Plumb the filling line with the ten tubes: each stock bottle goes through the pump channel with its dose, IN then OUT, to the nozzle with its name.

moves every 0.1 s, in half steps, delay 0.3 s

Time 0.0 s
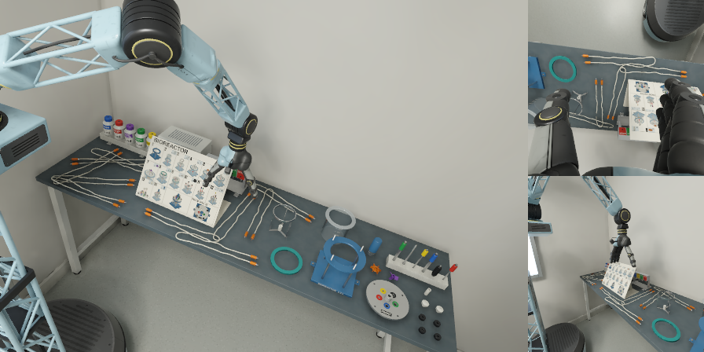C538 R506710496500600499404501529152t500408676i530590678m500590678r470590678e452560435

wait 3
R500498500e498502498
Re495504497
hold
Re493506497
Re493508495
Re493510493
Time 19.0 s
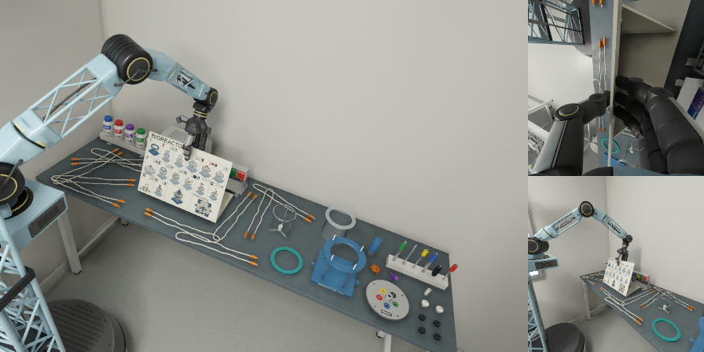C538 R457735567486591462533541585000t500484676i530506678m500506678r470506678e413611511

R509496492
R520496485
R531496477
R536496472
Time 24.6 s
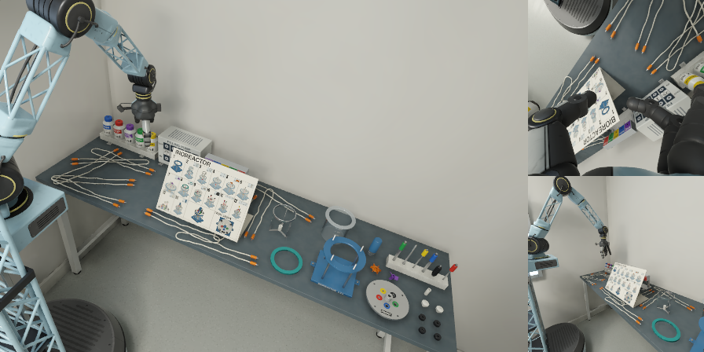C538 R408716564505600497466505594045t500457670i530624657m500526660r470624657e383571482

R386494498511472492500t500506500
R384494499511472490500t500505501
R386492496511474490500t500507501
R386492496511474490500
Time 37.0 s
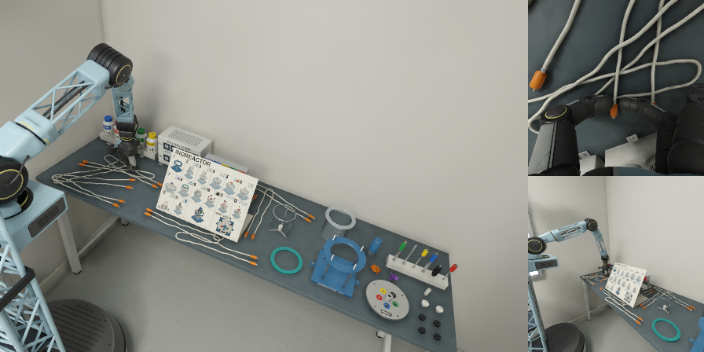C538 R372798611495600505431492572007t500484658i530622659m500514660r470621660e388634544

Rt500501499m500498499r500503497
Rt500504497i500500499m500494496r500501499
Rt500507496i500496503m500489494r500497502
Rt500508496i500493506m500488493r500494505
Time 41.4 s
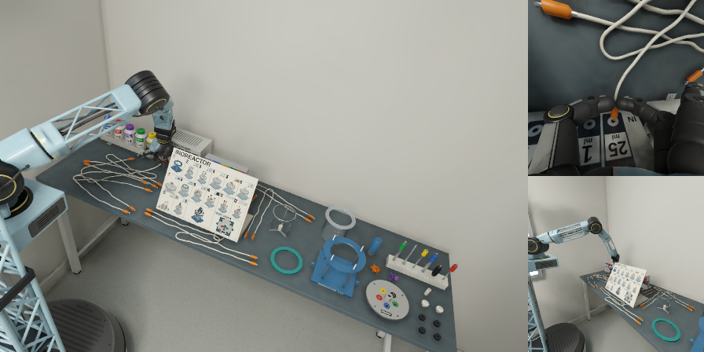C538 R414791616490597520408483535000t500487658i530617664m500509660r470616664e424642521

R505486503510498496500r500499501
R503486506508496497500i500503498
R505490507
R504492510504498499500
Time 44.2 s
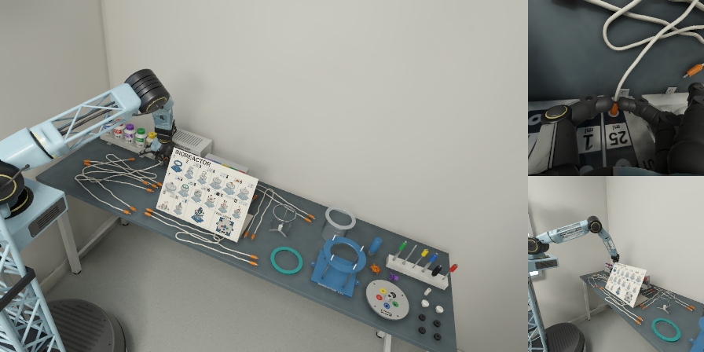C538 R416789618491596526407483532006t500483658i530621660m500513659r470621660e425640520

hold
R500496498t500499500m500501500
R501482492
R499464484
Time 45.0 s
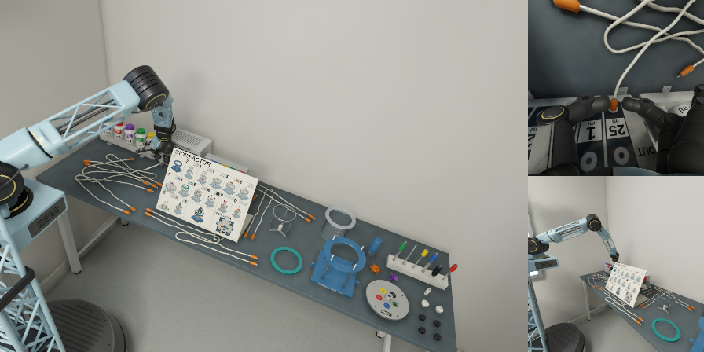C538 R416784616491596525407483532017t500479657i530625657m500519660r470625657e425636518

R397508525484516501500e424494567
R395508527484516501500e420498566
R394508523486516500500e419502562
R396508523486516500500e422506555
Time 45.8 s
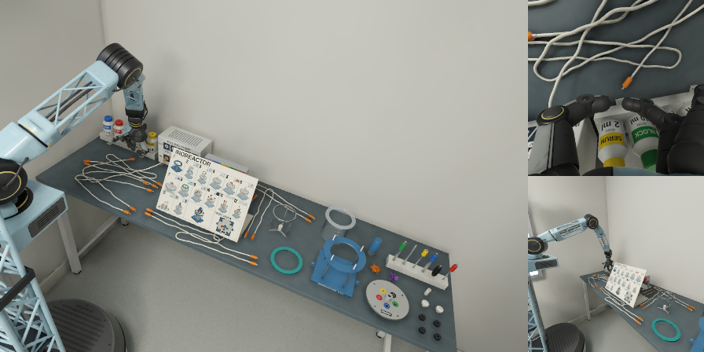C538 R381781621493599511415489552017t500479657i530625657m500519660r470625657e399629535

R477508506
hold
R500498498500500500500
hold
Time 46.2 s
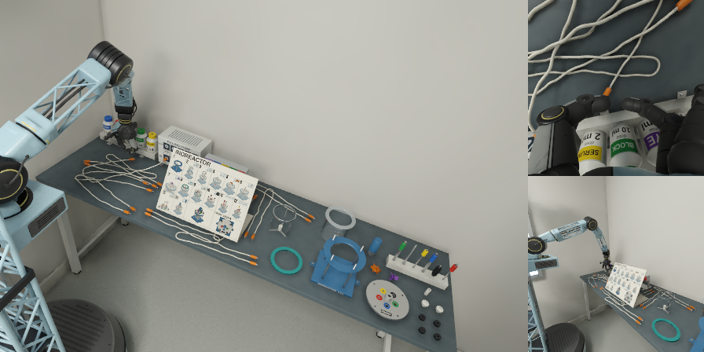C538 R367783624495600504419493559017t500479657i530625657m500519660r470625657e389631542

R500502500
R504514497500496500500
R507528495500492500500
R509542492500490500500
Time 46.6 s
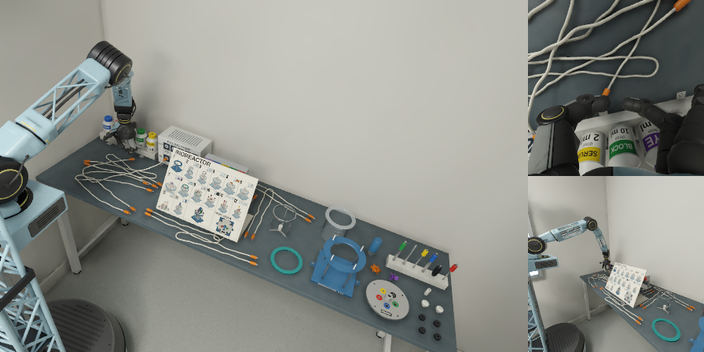C538 R366783624495600504419493559017t500479657i530625657m500519660r470625657e388631543

R511546492500492502500
R507542495500494502500
R504536497
R500530500
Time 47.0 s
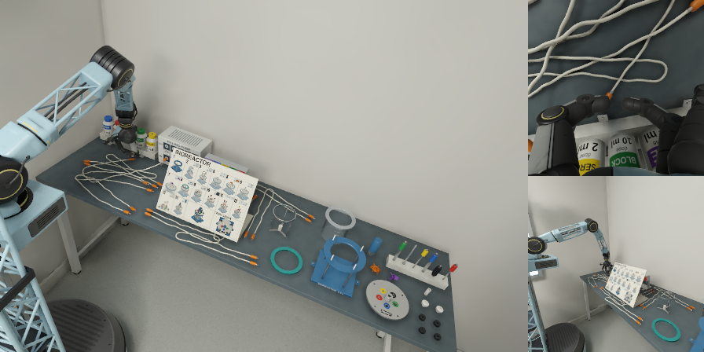C538 R368790623494600504416493554017t500479657i530625657m500519660r470625657e389635544

R500524500t500502500m500499500
R502514500t500505500m500495500
R502508498
R500506500m500495500
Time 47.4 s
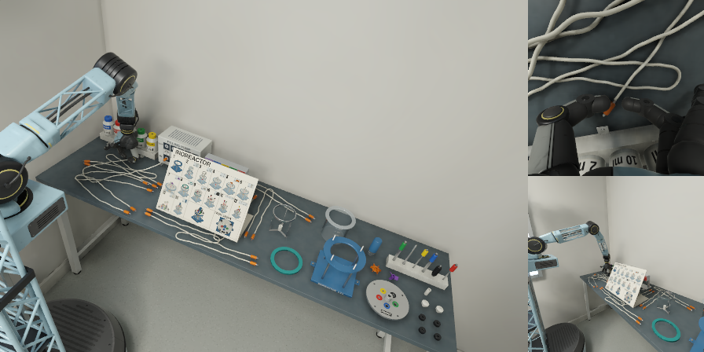C538 R368797622494600503415493553017t500479657i530625657m500519660r470625657e391642546

Rt500503500m500495500
Rt500498500m500495500
Rm500495500
R500502498m500495500
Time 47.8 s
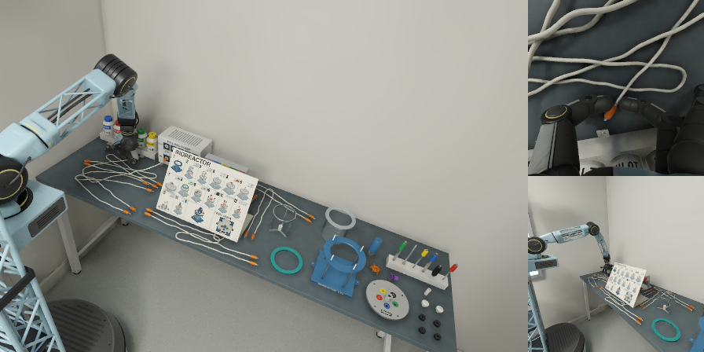C538 R369799622494600504415493553008t500484657i530625657m500515660r470625657e390643546

Rm500495500
Rt500499501m500495500
Rm500495500
Rt500500501m500498500
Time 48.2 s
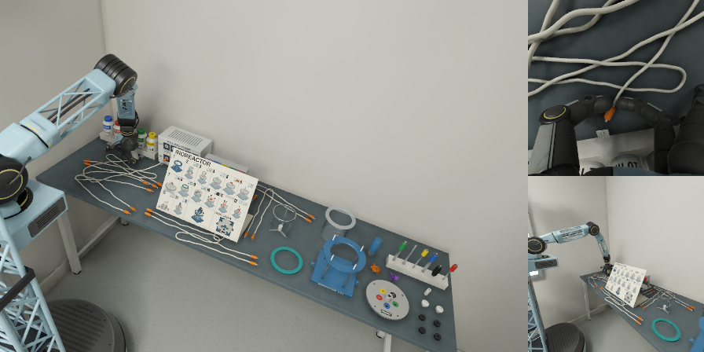C538 R369799622494600504415493553004t500482657i530625657m500510660r470625657e390643546

Rt500504499i500498502m500495497r500499501
R500500500i500494505r500497503
R500490500t500504499m500495497r500496503
R500474500i500495504
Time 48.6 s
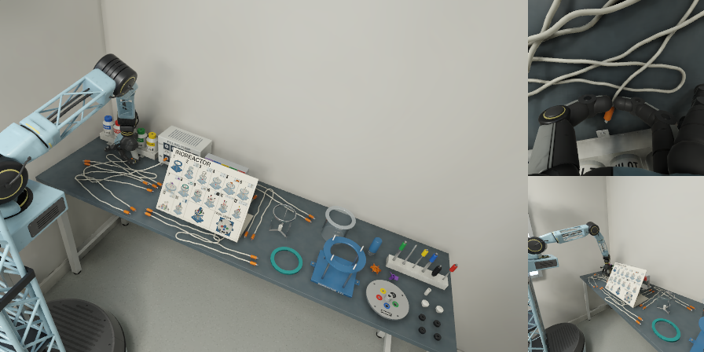C538 R369799622494600504415493553001t500482657i530625657m500507661r470625657e390643546

R500456500t500504499
R500446500r500497502
R500462500m500494497
hold
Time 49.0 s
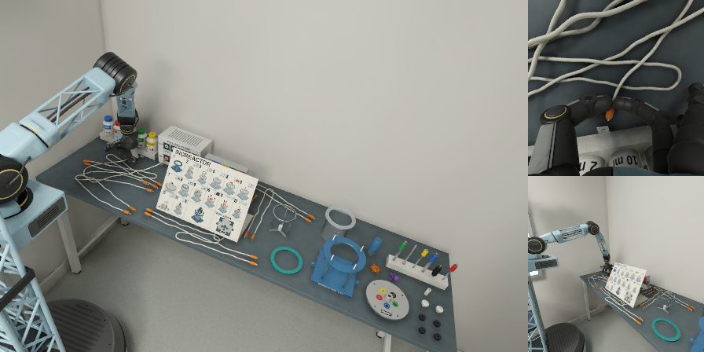C538 R369796622494600504415493553000t500483658i530619662m500506660r470620660e390641546

R500500500
hold
R500496500
R500480500
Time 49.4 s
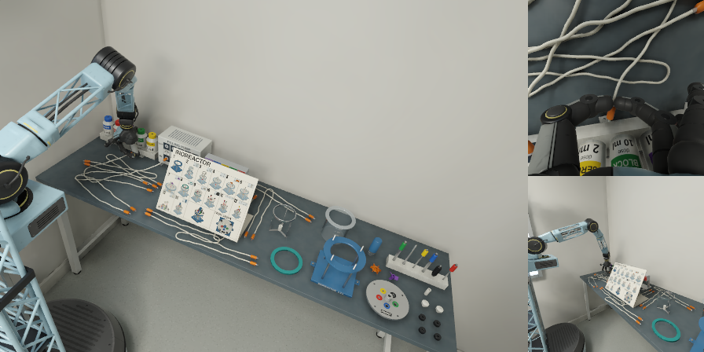C538 R369789622494600504415493553000t500484658i530618662m500506661r470618662e390636543

R498458502502502500500
R493434507506512499500
R488422514512524500500
R480420524523540502500
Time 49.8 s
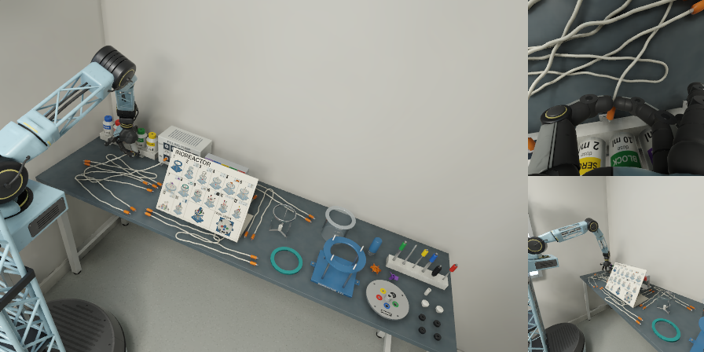C538 R369787623494600504416493553000t500484658i530618662m500506661r470618662e391635543

R473426531532552507500
R469442533534556511500
R471462531532554513500
R471476533533552517500
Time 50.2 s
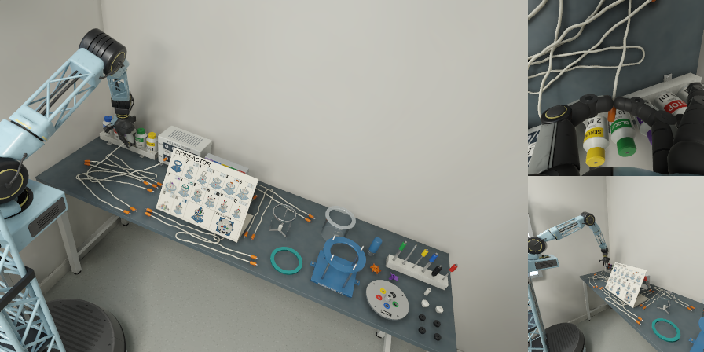C538 R365771627495598518430484569000t500484658i530618662m500506661r470618662e385620538

R471480533533550519500
R471480533534550523500
R469478535537550526500
R471480535538550532500
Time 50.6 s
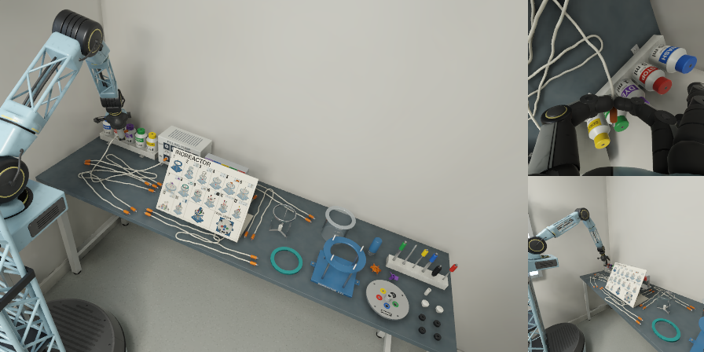C538 R359763634496590543465458584000t500484658i530618662m500506661r470618662e368608537

R469480535538548536500
R471482535539544538500e483522517
R469482535539540540500e499530518
R468482538540538544500e520538521
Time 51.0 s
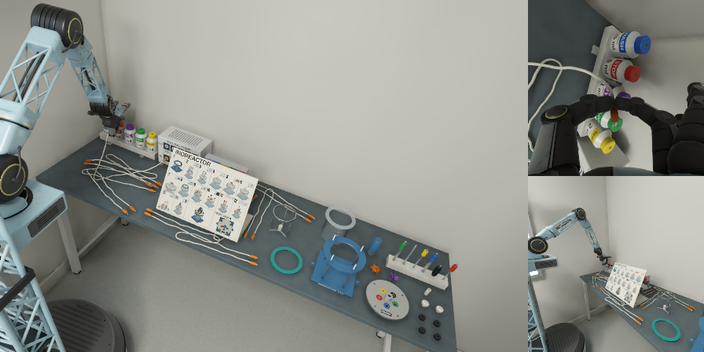C538 R353758642498577564502436577000t500484658i530618662m500506661r470618662e352605539

R470482537540534548500t500504498e536546524
R470482537541530550500
R470482537541526552500
R468482540541522554500
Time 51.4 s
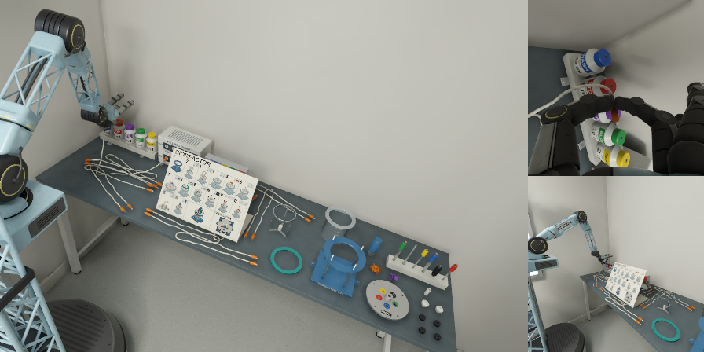C538 R346752651501553585549426546000t500484658i530618662m500506661r470618662e352611542

R468482542542516556500
R468482540542512558500
R468482540544508558500
R472496539539506550500
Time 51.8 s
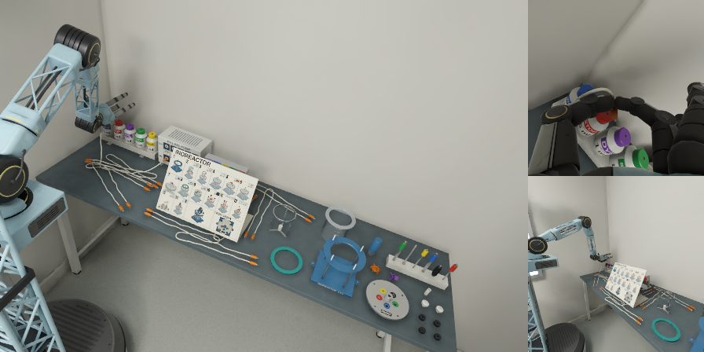C538 R339748659503527596581443514000t500484658i530618662m500506661r470618662e361623548

R479520536528502538500
R486536529518498523500
R495542517510498511500
R499532508
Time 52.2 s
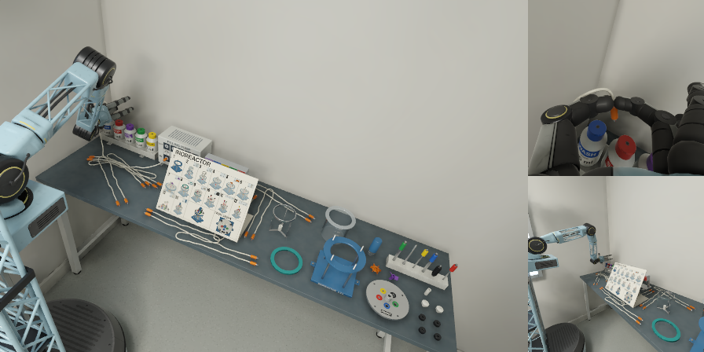C538 R333745668504501600597477497000t500484658i530618662m500506661r470618662e370643554

R500516502
hold
hold
hold
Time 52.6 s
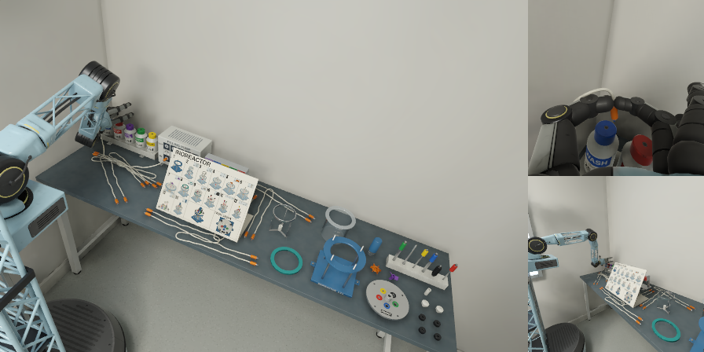C538 R332752671503495600599485496000t500484658i530618662m500506661r470618662e371657557

R498500498499500506500
R497498494498500512500i500499501
R496498490497500517500r500499501
R494498489497500519500i500498501
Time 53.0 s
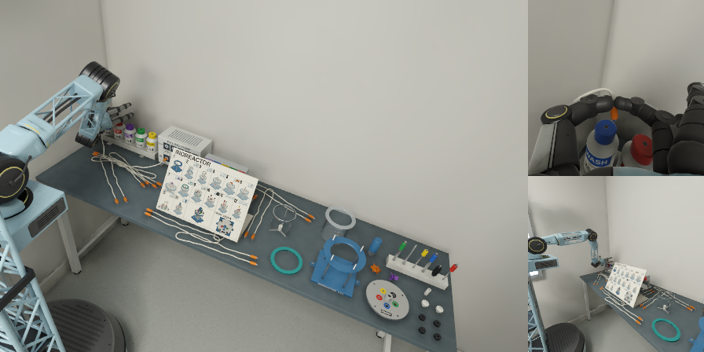C538 R332753671503495600599485496000t500484658i530618662m500506661r470618662e371658557

R494500489497500519500i500498501
R495500493497502517500r500498501
R500504500i500499501r500498501
R499508504
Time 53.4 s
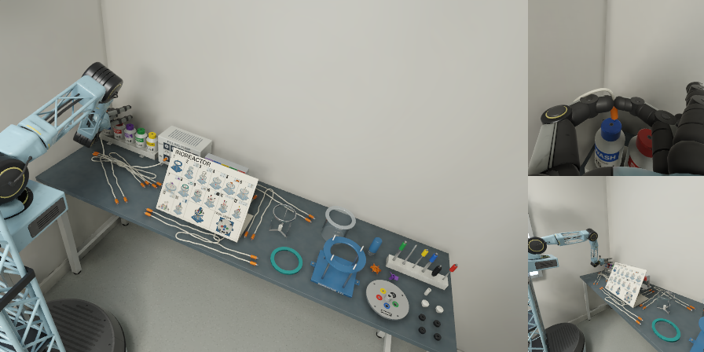C538 R331752669503498600600497496000t500484658i530617663m500506661r470617663e374657556

R499510508r500500501
R499510508r500500501
R501510506r500499501
R501510504i500499501
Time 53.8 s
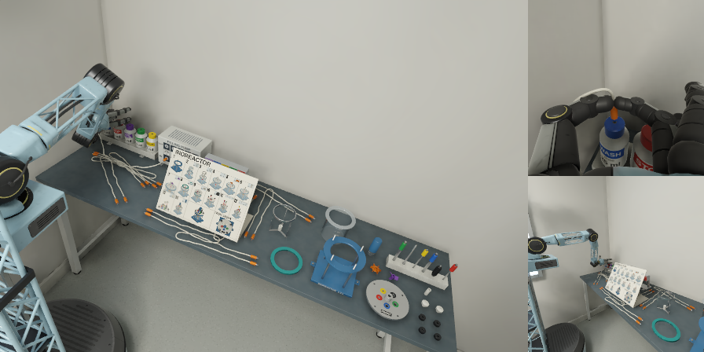C538 R331754669504499600600503496000t500484658i530616664m500506661r470615664e375658556

R502508502
R504508499
R506508497
R506508497
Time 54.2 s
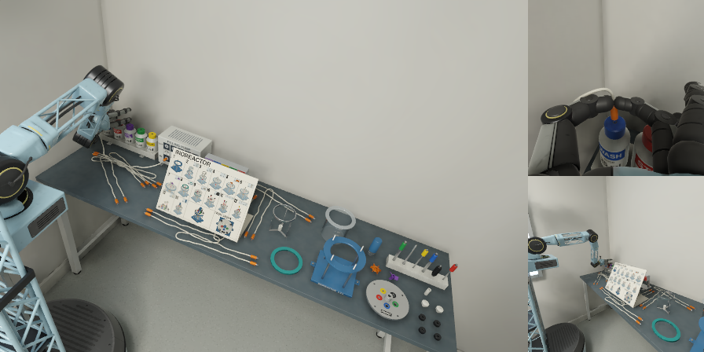C538 R331755670504499600600503496000t500484658i530615665m500506661r470614665e374661556

R504510499
R504510499498500500500t500504498i500499501m500493496r500499501
R502510498t500505498i500497502r500497502
Rt500506497m500492495r500496503
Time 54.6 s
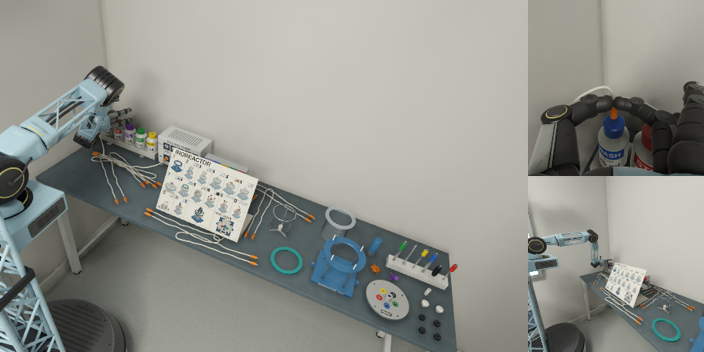C538 R331756670504499600600503496000t500484658i530614665m500506661r470614665e375661556

Rm500491495r500495503
Rt500507497i500497502m500490494r500496503
Rt500507496i500497502m500489493r500497502
R501508494t500508496i500498501m500488493r500499500
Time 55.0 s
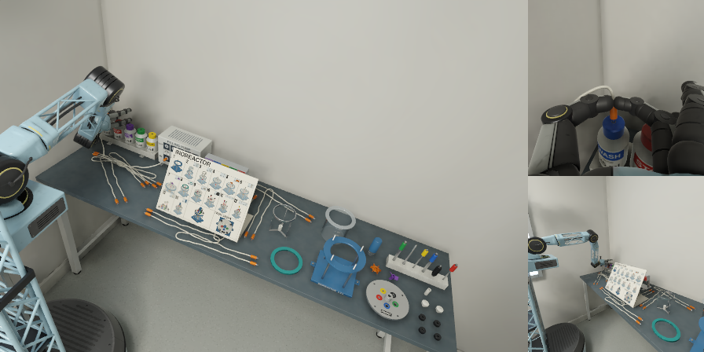C538 R332756670504499600600503496000t500484658i530612667m500505661r470612667e375661556

R501510492498500498500i500501499m500487492r500501499
R500514490495500497500t500509495m500487491r500502498
R500518490493500495500t500510494m500486490
R502526489493500493500t500511494m500485490
R502532489490500491500
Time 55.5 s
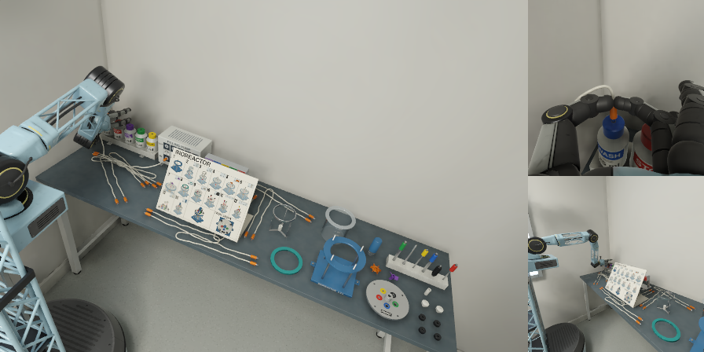C538 R332756670504499600600503496000t500484659i530609669m500505661r470609669e375661556

R502534489491500493500t500512493m500483488r500500501
R500534490493500495500
R502534489t500510494m500487491
Rt500507496i500502499m500491494r500501499
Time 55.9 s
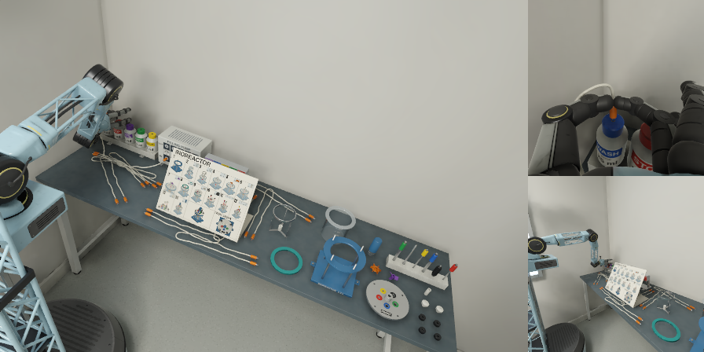C538 R332756670505502600600498495000t500484660i530611667m500505662r470611667e374659556

Rt500506496i500504498m500492494r500503497
Rt500507496i500504497r500505497
Rm500490493
Rt500508495i500504497m500487492
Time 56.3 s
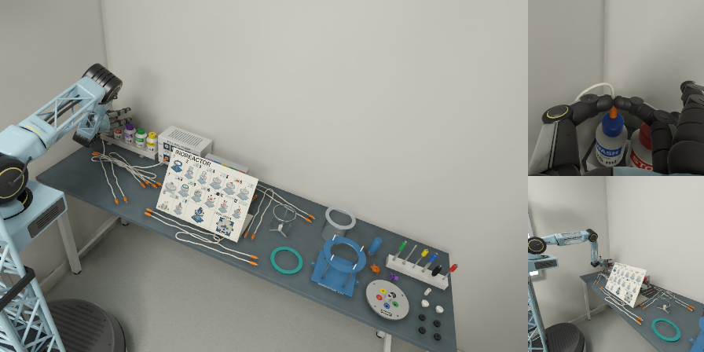C538 R331757670505503600600497495000t500484660i530611667m500506663r470611668e373659557

R501518496r500503498
Rt500509495m500486491
R502516498
R502512500t500510494i500501499m500484490r500501499
